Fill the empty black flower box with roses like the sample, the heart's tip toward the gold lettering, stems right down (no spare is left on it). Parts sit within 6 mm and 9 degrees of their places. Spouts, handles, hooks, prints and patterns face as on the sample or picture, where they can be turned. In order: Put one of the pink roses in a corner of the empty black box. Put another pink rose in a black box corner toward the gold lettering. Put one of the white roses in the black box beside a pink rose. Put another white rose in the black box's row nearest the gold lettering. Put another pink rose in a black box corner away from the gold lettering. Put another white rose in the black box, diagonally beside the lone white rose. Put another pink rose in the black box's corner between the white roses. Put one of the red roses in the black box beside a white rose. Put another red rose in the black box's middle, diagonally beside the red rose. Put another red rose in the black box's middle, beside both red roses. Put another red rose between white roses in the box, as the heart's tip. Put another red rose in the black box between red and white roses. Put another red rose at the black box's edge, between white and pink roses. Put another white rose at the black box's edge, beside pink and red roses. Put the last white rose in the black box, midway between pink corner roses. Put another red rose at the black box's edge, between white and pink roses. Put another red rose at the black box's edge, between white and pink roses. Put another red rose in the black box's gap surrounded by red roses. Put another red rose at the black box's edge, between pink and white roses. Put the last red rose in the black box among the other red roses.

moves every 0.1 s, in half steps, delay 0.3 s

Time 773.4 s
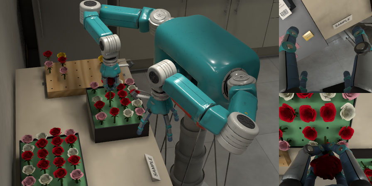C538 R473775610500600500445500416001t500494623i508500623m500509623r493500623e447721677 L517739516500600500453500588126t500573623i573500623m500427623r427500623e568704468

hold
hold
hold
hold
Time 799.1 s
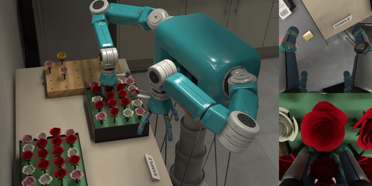C538 R469802636498600503445501416000t500494623i507500623m500507624r492500624e458731704 L517739516500600500453500588126t500573623i573500623m500427623r427500623e569703468

R501502502t500500501i499500500m500499500r501500500
R501498502t500498500i501500500m500501500r499500500
R501496502t500497500i503500500m500503500r497500500
R501492502t500497499i504500499m500503499r497500499
R501488502t500492499i508500499m500508499r493500499
R501488502t500485499i516500500m500516499r485500499
R501486502t500479500i522500501m500522500r479500500
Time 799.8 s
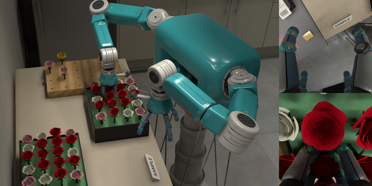C538 R469802636498600503445501416005t500491624i509500623m500509624r490500624e458731704 L517739516501600500453500588126t500573623i573500623m500427623r427500623e569703468

R501484502t500482500i519500501m500519500r481500500
R502484499
R502484499i508500500r494500500
R503484501i505500500e498486496
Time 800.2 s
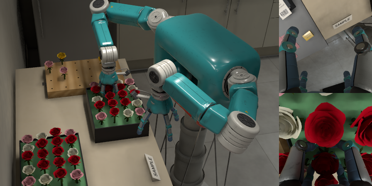C538 R469800636498600503445501416031t500477623i522500623m500522623r479500623e458729704 L517739516500600500453500588126t500573623i573500623m500427623r427500623e569703468

R503482501i504500500
R503480501
R500476500
R500472500i499500500
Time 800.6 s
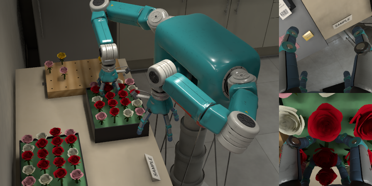C538 R469797636498600503445501416054t500466623i534500623m500534623r467500623e458727704 L517739516501600500453500588126t500573623i573500623m500427623r427500623e569703468

R503460501i498500500
R503444501
R502424495
R505408484i499500500
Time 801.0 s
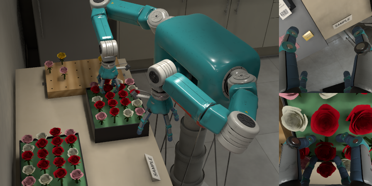C538 R469792636498600503445501416055t500466623i536500623m500534623r467500623e458724705 L517739516500600500453500588126t500573623i573500623m500427623r427500623e569703468

R511402469
R514406451
R518416436
R521426425
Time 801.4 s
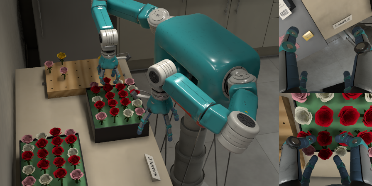C538 R469776635498600503445501416055t500466623i534500623m500534623r467500623e457716704 L517739516500600500453500588126t500573623i573500623m500427623r427500623e569703468

R521438425
R519450430
R516464446e491476432
R511478462
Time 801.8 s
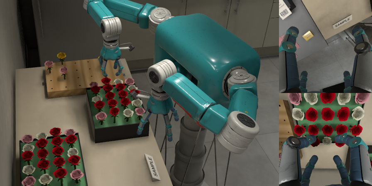C538 R472758621498600503445501416055t500466623i534500623m500534623r467500623e451709688 L516739516500600500453500588126t500573623i573500623m500427623r427500623e569703468

R508488477
hold
hold
hold
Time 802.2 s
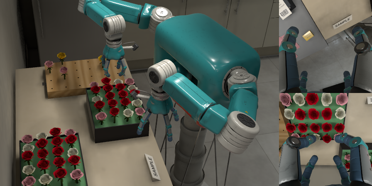C538 R475750609498600503445502416055t500466623i534500623m500534623r467500623e448705673 L517739516500600500453500588126t500573623i573500623m500427623r427500623e569703468

hold
hold
hold
hold
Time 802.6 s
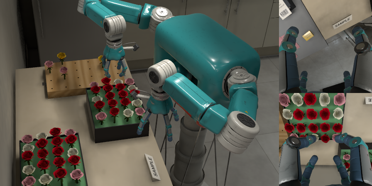C538 R476750607498600503445501416055t500466623i534500623m500534623r467500623e448705671 L517739516501600500453500588126t500573623i573500623m500427623r427500623e569703468

hold
hold
hold
hold
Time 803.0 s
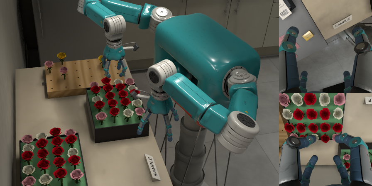C538 R476750607498600503445501416055t500466623i534500623m500534623r467500623e448705672 L517739516500600500453500588126t500573623i573500623m500427623r427500623e569703468

hold
hold
hold
hold
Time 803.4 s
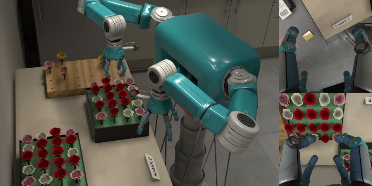C538 R476750607498600503445501416055t500466623i534500623m500534623r467500623e448705672 L517739516500600500453500588126t500573623i573500623m500427623r427500623e569703468

done
